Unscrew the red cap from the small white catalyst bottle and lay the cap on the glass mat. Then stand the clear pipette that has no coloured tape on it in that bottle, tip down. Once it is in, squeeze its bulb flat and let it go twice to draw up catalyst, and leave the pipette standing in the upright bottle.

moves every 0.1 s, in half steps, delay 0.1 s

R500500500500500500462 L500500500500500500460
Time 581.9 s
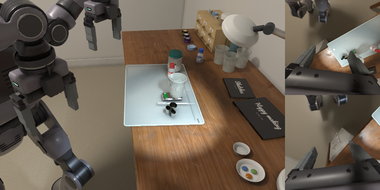C537 R454589345500600500563500578094e394545306 L472579425500600500562500578094e462537495

R506506512507508494500 L514506513500494500460
R517514530516522485500 L533516533500482500460
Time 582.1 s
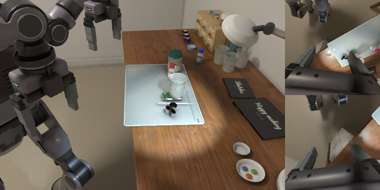C537 R454589345500600500563500577094e394545306 L472579425500600500562500578094e462537495

R526522548525536479500 L552528553500472500500
R531528561533546476500 L565534564500466500466
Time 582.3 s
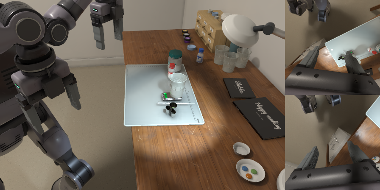C537 R456591349507600507570490570070e393546305 L476581429500600500556500583060e463541497

R533530566541550475500 L571534569502462501500e500568538
R535528567544550477500 L573536570503462499500e484544534
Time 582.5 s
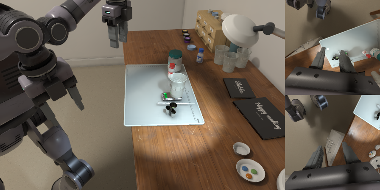C537 R459594355518597517580476555056e393549303 L483585436500600499545501589042e465550502

R533526566550546479500 L572534572503462499500e468514529
R533528566552546483500 L574536573501462498500e458488522
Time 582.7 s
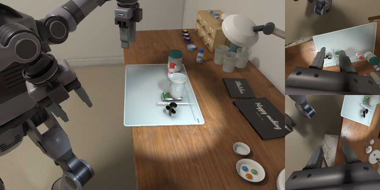C537 R463597362530591528585461536056e392552301 L491589443500600500532500595042e463555505

R533528566553544485500 L575536575501462498500e460484519
R535524565555542486500 L572534576503462499500
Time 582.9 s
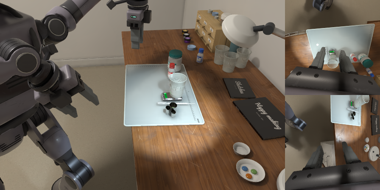C537 R466600369540583539586452513056e392556298 L498593450499600499519501598042e460555508

R535524565559538488500 L572534576503460499500
R534524563562536492500 L575536575503460499500
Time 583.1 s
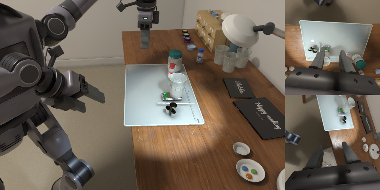C537 R470603376551572547584447491056e393559298 L506596458499600500505500600042e457554509

R532522564564532495500 L576534574501462498500
R532522564566528496500 L573536574501462498500
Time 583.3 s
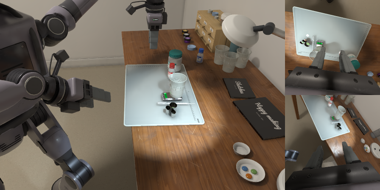C537 R474605382559559555580449469056e394564297 L513600465499600500491500600042e457555509

R531520561568522497500 L572538572501462498500
R533518557570520498500 L570538571503460499500
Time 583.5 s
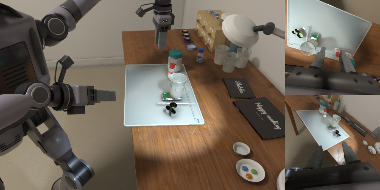C537 R476608389565545562576457451056e397574298 L521603473499600499478501598042e459556509

R532518553569518499500 L563548563503464499500
R531520550566514500500 L551562551501472498500
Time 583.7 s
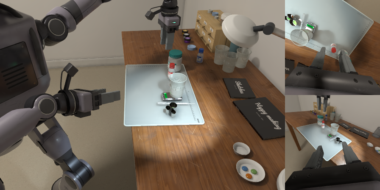C537 R479610396569528567572471437056e398593301 L528608480499600500464500593042e462558508

R526518543557510501500 L535568534501482498500
R519516534547506500500e474606578 L519564520
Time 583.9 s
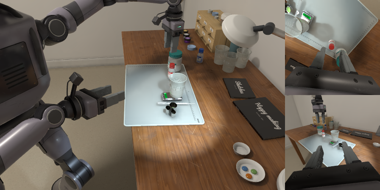C537 R482612402572513569570487430056e396611308 L533615484499600499456500590042e464562507

R512510521531502499500e481566555 L507546508
Re491528524
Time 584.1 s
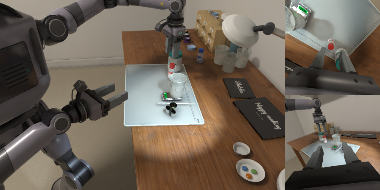C537 R484614405573502569569498427056e393623317 L534621486499600500454500589042e466564507

hold
L500498500
